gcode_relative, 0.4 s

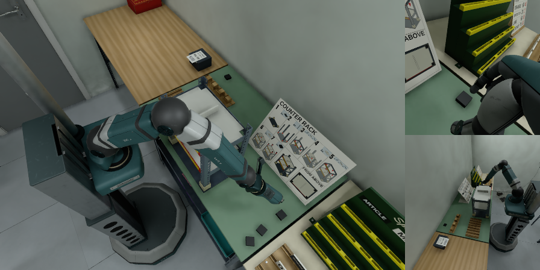R 563 -386 974, 34 19 -92, 35 -93 -6, 34, tips 15 13 124, 15 81 125, 6 43 74. Base. Camera 164 -531 1908, 25 48 -84, 88 -47 0

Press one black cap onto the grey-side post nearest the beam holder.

G91 G1 X28.8 Y-57.5 Z-72.2 A1.7 B-12.2 C-11.1 S33.8
